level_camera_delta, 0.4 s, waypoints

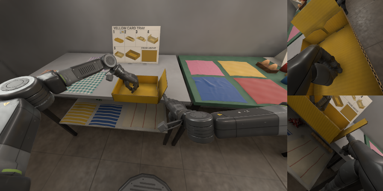R 116 423 281, -5 96 27, -15 -27 95, 96, tips 15 -12 123, 17 150 87, 4 106 125, -12 107 122, -28 104 102. L -76 412 450, 1 100 1, -100 1 -8, 0, tips 14 -50 118, 23 -43 122, 3 -48 123, -12 -51 121, -28 -53 109. Base. Head 6 36. Camera 1266, -1 71 70, 100 2 0

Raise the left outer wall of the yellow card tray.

R489499502500500500500t500500501i512491512m500499500r500500500l500500500 L496514498499500501500t494508503i505492503m499495504l500500500 B500500500
